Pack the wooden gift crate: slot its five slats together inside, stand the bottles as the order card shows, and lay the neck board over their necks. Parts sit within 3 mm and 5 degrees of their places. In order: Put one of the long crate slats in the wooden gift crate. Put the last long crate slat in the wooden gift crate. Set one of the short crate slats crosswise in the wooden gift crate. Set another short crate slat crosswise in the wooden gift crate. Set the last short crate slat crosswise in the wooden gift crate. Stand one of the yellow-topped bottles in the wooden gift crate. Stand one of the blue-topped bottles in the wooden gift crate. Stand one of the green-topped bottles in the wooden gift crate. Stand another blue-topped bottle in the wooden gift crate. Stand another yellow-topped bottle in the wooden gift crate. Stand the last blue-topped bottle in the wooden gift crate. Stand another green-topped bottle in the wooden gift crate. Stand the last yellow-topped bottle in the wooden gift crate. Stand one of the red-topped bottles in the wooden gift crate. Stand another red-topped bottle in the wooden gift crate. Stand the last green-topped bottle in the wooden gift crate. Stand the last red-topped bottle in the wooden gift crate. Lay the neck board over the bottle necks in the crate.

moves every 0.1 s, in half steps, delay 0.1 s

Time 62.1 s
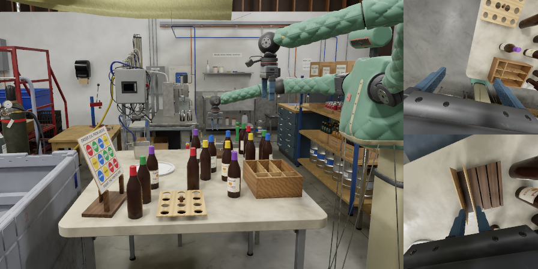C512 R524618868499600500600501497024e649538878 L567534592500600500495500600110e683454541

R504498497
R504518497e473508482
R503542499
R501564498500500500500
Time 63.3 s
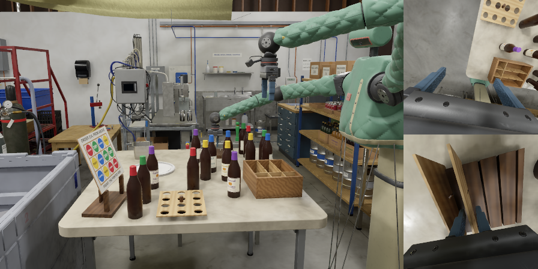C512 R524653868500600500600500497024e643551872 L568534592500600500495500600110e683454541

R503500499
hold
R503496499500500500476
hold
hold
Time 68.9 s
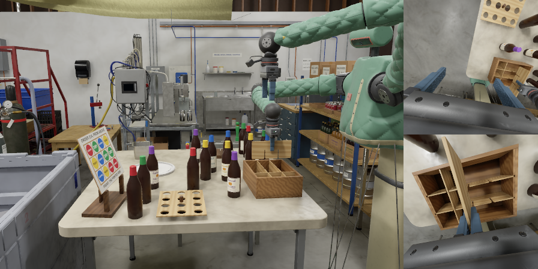C512 R595615696501600500491500600004e601542821 L568534592500600500495500600110e683453541

hold
R502498505
hold
hold
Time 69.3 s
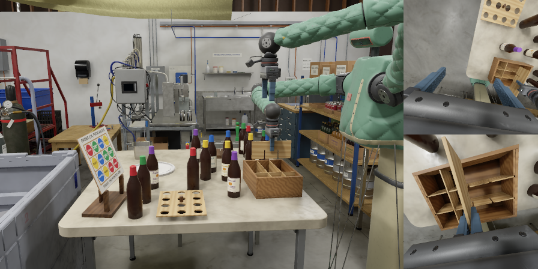C512 R595615697501600500491500600004e601542821 L568534592500600500495500600110e683453541

hold
R501516503501500494500
R501534503500500487500
R501540503501500489500
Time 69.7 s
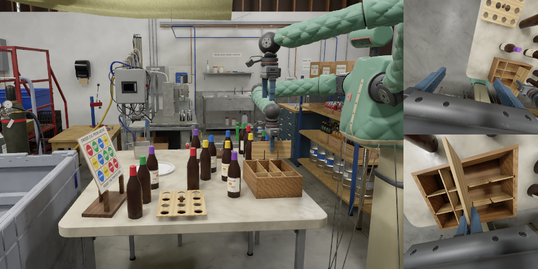C512 R595619697506600501491500600004e601545821 L568534592500600500495500600110e683453541

R501534503
R504526502
R505518503
R505516503
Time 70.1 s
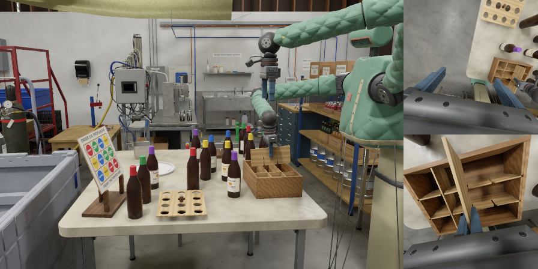C512 R595626697508600501491500600004e601549820 L567535592500600500495500600110e683453541

R502512501
R497508501
R493506501
R495506502
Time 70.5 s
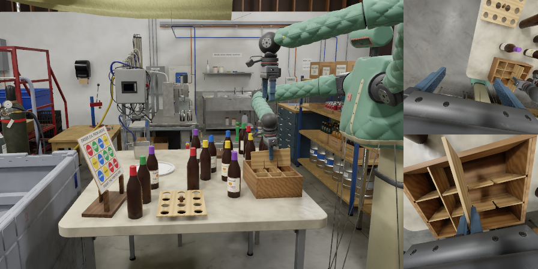C512 R594628697507600501491500600004e602550820 L568534592500600500495500600110e683453541

R498506504
R498510504
R501514503
R505516503499502506500
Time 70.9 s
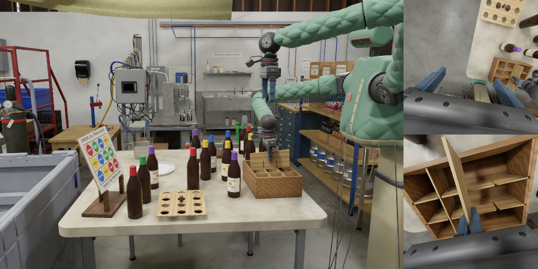C512 R594631697507600501491500600004e602551820 L568534592500600500495500600110e682453541

R507516504497502510500
R507510504500500504500
hold
R505502503501500498500
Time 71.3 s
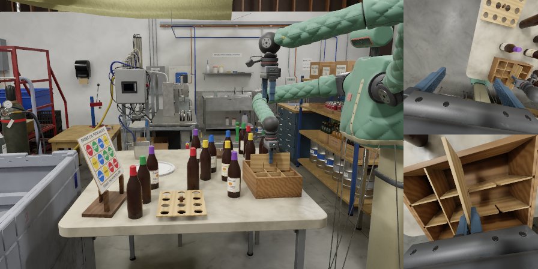C512 R594633697502600500491500600004e602552820 L568534592500600500495500600110e682453541

hold
R505504503
R505524503500500500500
R507548504501500503500
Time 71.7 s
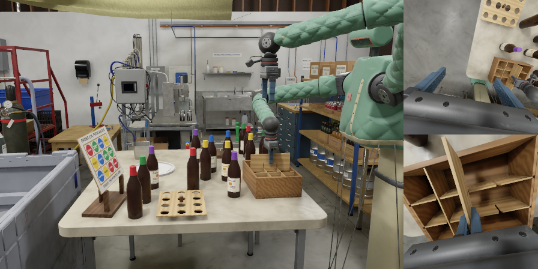C512 R594635697502600500491500600004e602553820 L568534592500600500495500600110e682453541

R507568504
R505574503499500502500
R505566503
R504556504
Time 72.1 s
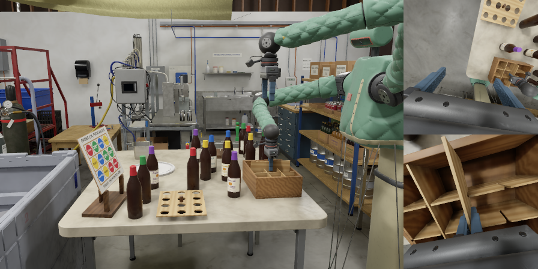C512 R595647697501600500491500600004e603561818 L567535592500600500495500600110e682453541

R504538504e499518488
R505522503
R504512504
hold
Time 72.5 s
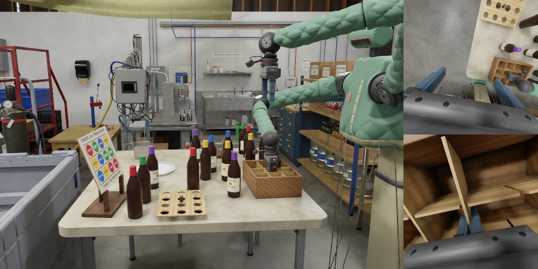C512 R595654697501600500491500600004e603563818 L568534592500600500495500600110e683454541

R504506504
hold
R501498503
hold
hold
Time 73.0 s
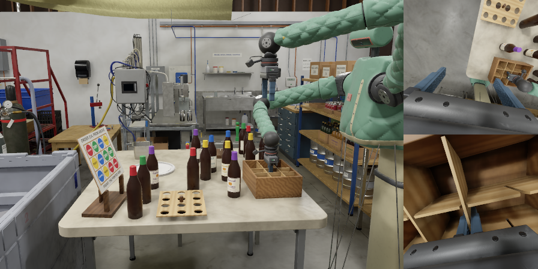C512 R595654697501600500491500600004e603563818 L568534592500600500495500600110e682454541

hold
R504496502
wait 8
R504496502500500500520
hold
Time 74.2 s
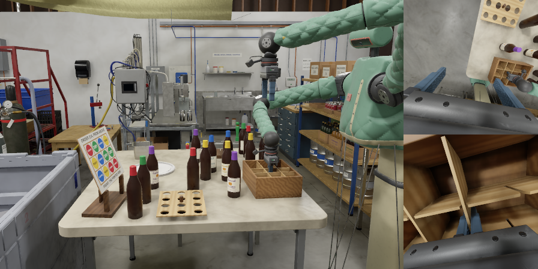C512 R595654697500600500491500600004e603563817 L568534592500600500495500600110e683454541

hold
R501498503
R501492503
R503478504
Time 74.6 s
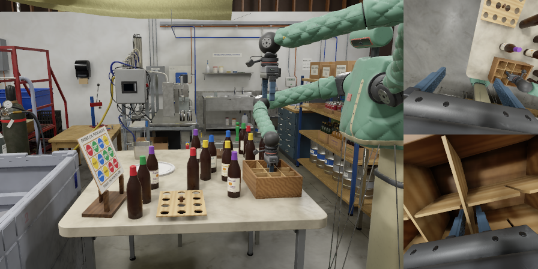C512 R595653697501600500491500600024e603562818 L568534592500600500495500600110e683454541

R504452504
R505416503
R502388505500502500500
R496376513500504500500
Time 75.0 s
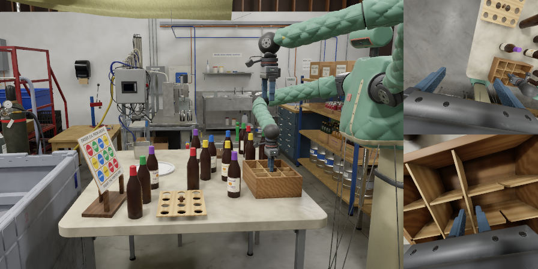C512 R595637697500600500492500600024e602554820 L567534592500600500495500600110e683454541

R489380530500508500500
R480390555500514500500
R471398573500520500500e525438562
R464404582500522500500e531444563
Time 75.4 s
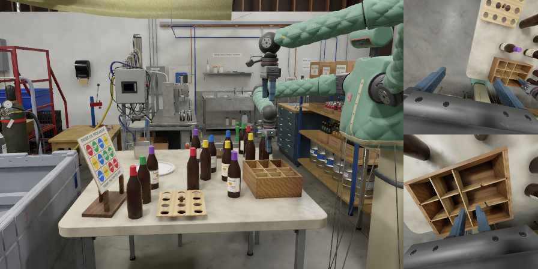C512 R589610710500600500504500600024e606540832 L568534592500600500495500600110e683454541

R460412590501524498500e539458566
R456428599500528500500e546468570
R454450607500530500500e550476570
R451470612500532500500e551488563
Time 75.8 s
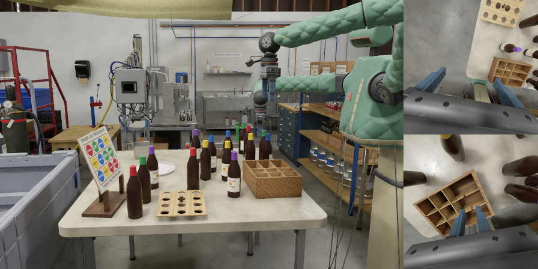C512 R580597729500600500522500597024e618531849 L568535592500600500495500600110e683454541

R448486615500532500500e554496562
R447494616502532501500
R448498619502534501500
R448500617500532500500
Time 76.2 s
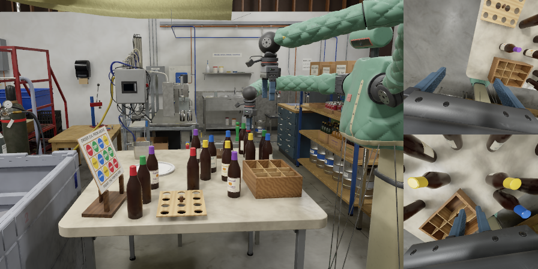C512 R568596753500600500546500589024e631530864 L568534592500600500495500600110e683454541

R447498621500534500500e542502537
R448498617502532501500e538496532
R448498617502532501500e530500524
R449498616502534501500e524502519
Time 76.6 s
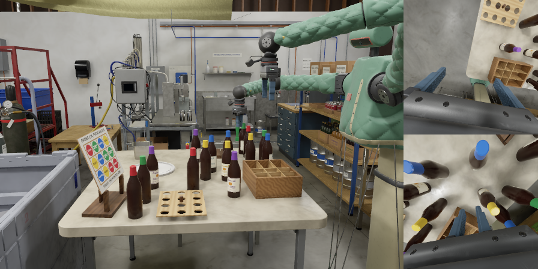C512 R556596779501600500566500575024e642530873 L568534592500600500495500600110e683454541

R447496616502534501500e520502514
R448496615500532500500e513506509
R448498615499532502500e510502507
R449502616501534503500
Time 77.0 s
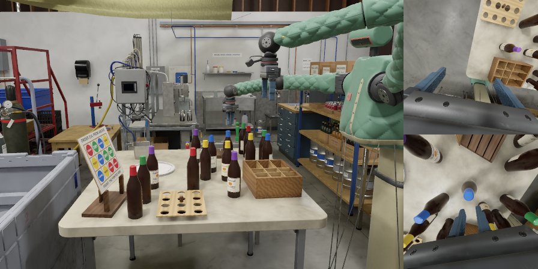C512 R544596805501600499583500556024e648530878 L567534592500600500495500600110e682453541

R448508617502534501500
R448514615502532501500
R449530611502532501500
R451542607502532501500e471514481
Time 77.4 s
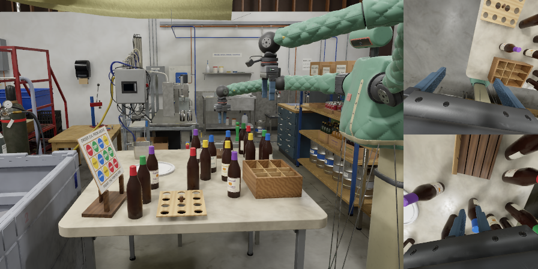C512 R531602834501600500595499530024e649532878 L568534592500600500495500600110e683454541

R451548603501530503500
R451552603501530503500
R453550599502528501500
R454544598502528501500
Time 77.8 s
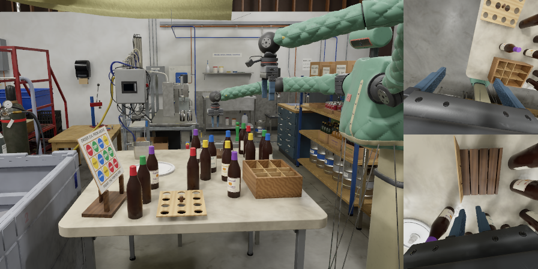C512 R521612854501600500599499511024e645536875 L567534592500600500495500600110e683454541

R460532585502526501500
R473522558502518501500
R485510530501510503500
hold
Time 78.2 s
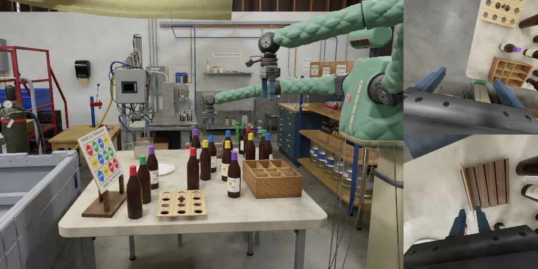C512 R514618869500600499600500496024e640539871 L567534592500600500495500600110e683454541

hold
hold
hold
hold
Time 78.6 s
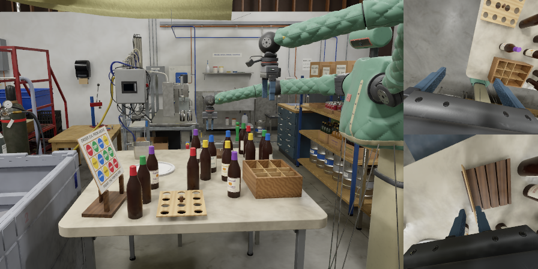C512 R514618869500600500600500496024e640539871 L568534592500600500495500600110e683454541

hold
R502496496
R503496495
hold
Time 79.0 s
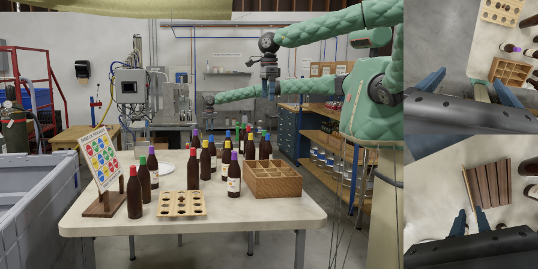C512 R513618868500600500600500496024e640539871 L567534592500600500495500600110e683454541

hold
hold
R504518497
R504544497
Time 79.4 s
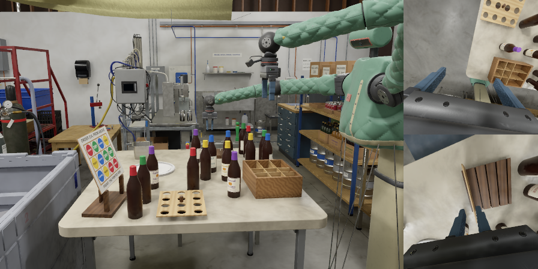C512 R514622868500600500600500496024e640540871 L568534592500600500495500600110e683454541

R503570499
R501582498e466538465
R502590496e461542461
R504584497
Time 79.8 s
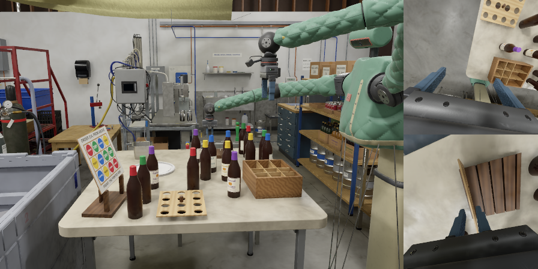C512 R513641868500600500600500496024e637547867 L567534592500600500495500600110e683454541

R504570496
R505552498
R504536500
R504528497
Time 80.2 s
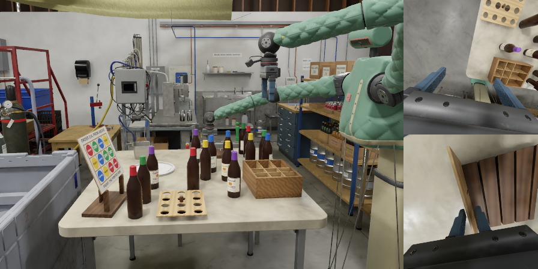C512 R514653868500600500600500496024e635553864 L568534592500600500495500600110e683454541

R502512496
hold
hold
R503494499502500501476
R503496499
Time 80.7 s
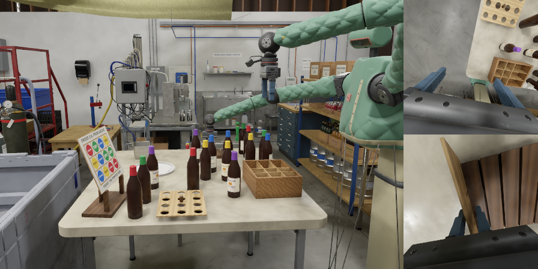C512 R514654868500600500600500496024e634554864 L567534592500600500495500600110e683454541

hold
R504496497
hold
hold
hold
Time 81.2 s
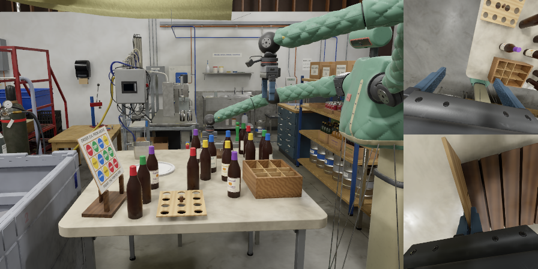C512 R514654868499600500600501496004e634554864 L568534592500600500495500600110e683454541

hold
R505494498
hold
R504494500
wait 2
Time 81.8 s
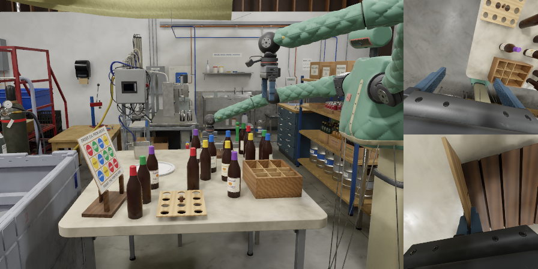C512 R514654868499600500600501496004e634554864 L568534592500600500495500600110e683454541

R504476497
R504452497
R504418497
R504392496498498499500
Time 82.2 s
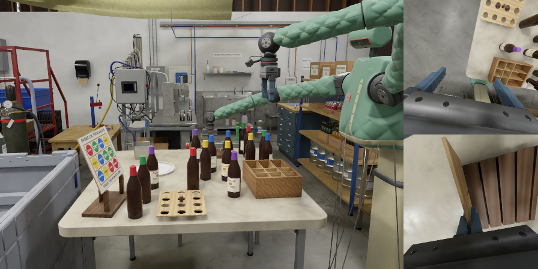C512 R514645868499600501600501496004e637550867 L567534592500600500495500600110e683454541

R509376487498496499500
R515376470500492500500
R527386451501486498500e510456512
R536394433501478498500e510458512
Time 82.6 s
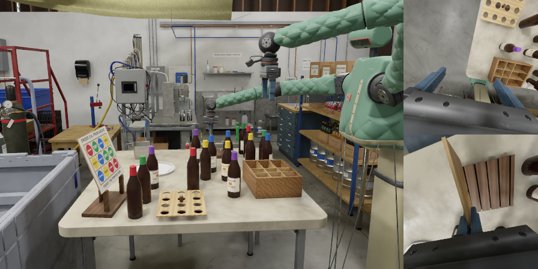C512 R517620862500600500600500503004e643539873 L568534592500600500495500600110e683454541

R540400419500474500500e513466511
R544408417498474499500e509474509
R547410414499474497500e504474504 Le479504512
R549414410499472497500
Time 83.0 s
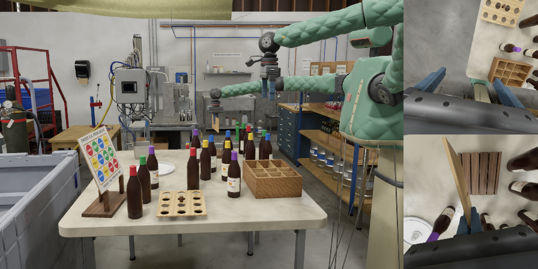C512 R527597843500600501597500524004e649531878 L568534592500600500495500600110e683455541

R550422400498470499500
R555446393498468499500
R558468388498466499500
R560486383499462497500e479498488
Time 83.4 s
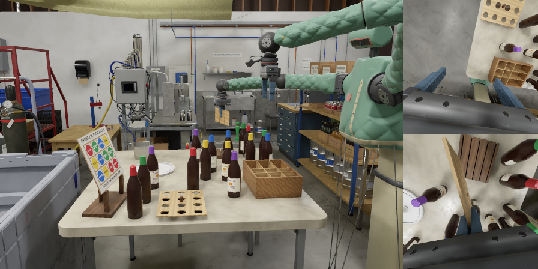C512 R538587823499600500589501545004e652528880 L568534592500600500495500600110e683454541

R560496383499462497500e474498485
R559498382498464499500e472502480
R560500383498464499500e468506480
R563500382500464500500e463502475
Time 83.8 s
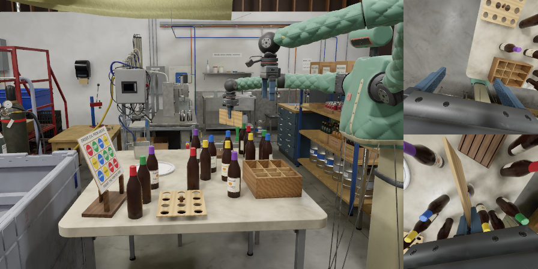C512 R550587798500600500574500568004e649527878 L568535592500600500495500600110e682454541

R563500382500464500500e453502468
R560502384498464499500e449506463
R559510386498464499500e446508460
R560520389498464499500e444510456
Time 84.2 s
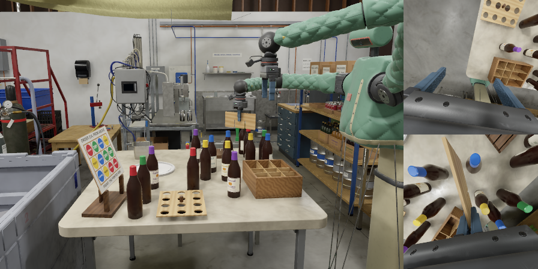C512 R563588773500600500552500585004e642527873 L568534592500600500495500600110e683454541

R560532389498464499500e441514453
R558542392498466499500
R556550396500468500500
R556556396500466500500
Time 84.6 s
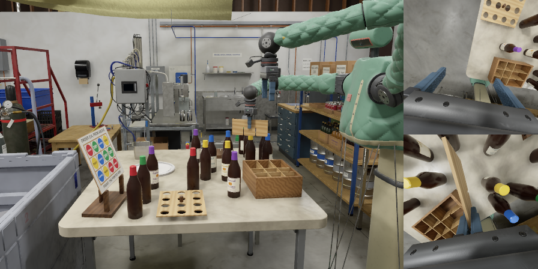C512 R577599746500600500525500597004e630531863 L568534592500600500495500600110e683454541

R555556398498466499500
R556554401498468499500e437530429
R555548402500468500500
R552538410500472500500
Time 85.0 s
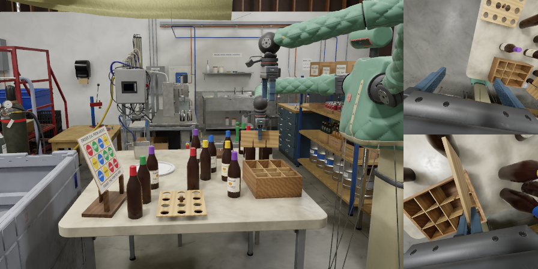C512 R589611724500600500501500600004e617537848 L568535592500600500495500600110e683454541

R539526430497478501500
R526514457497486501500
R514504485500494500500
R507500499500498500500
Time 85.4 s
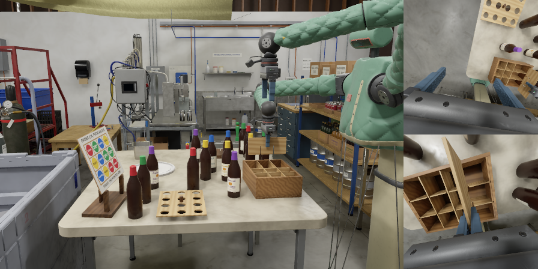C512 R593615715500600500492500600004e611541839 L568535592500600500495500600110e683454541

hold
R501496503
hold
hold
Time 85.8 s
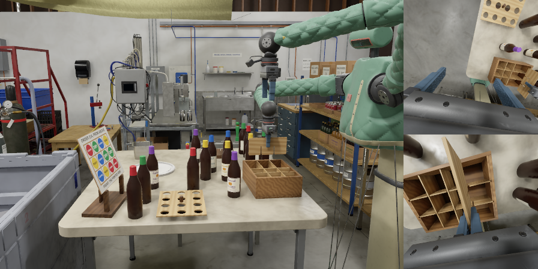C512 R593614715500600499491501600004e611541839 L568534592500600500495500600110e683454541

R501498503
R500498504
hold
R502498505
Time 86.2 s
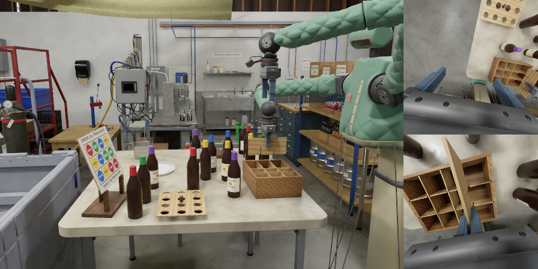C512 R593615715500600500491500600004e611541839 L568535592500600500495500600110e683454541

hold
hold
R501516503502500492500
R499536502503498486500
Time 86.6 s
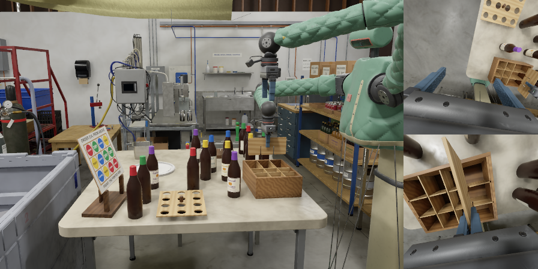C512 R593616716503600500491500600004e611542839 L568534592500600500495500600110e683454541

R499540502501498489500
R501534503
R504526502
R504518502
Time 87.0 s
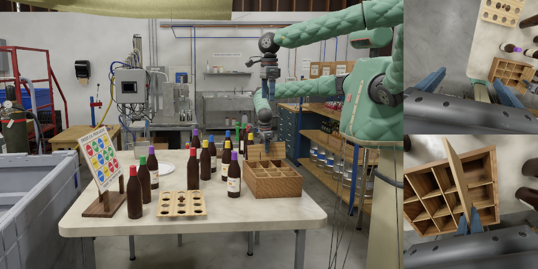C512 R592625715508600501491500600004e611547838 L567535592500600500495500600110e683454541

R504514502
R503512504
R499510502
R493506501
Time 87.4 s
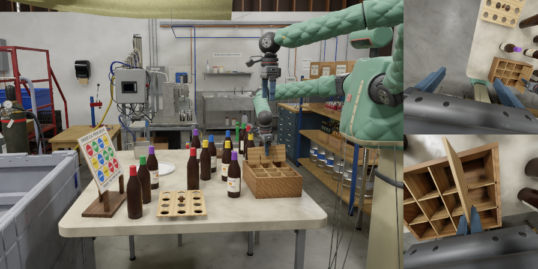C512 R592628716508600501491500600004e611549837 L568534592500600500495500600110e683454541

R495506502
R499508502e496502491
R501510503
R501512503
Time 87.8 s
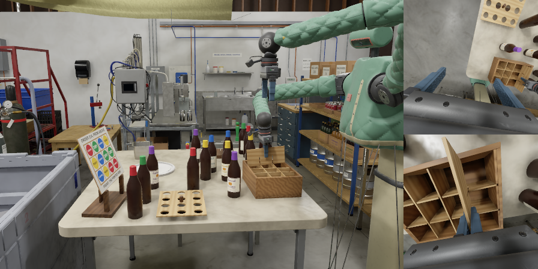C512 R592631715508600501490500600004e610549837 L568534592500600500495500600110e683453541

R503514504499502506500
R507514504499502511500
R507510504
hold
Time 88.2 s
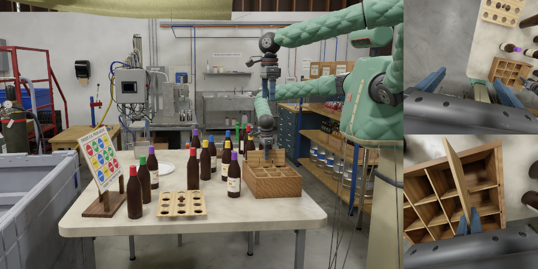C512 R592633715502600500491500600004e611550837 L568534592500600500495500600110e682454541

hold
R505524503499500502500
R507550504500500504500
R507568504
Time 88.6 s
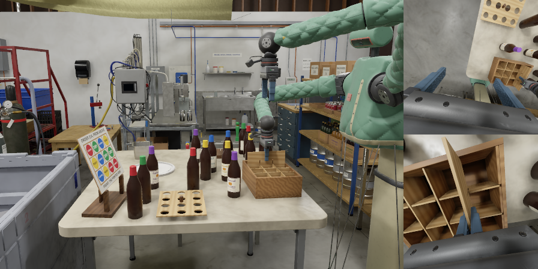C512 R593638716500600500491500600004e611553837 L568534592500600500495500600110e683454541

R505572503
R505566503
R505550503
R505536503
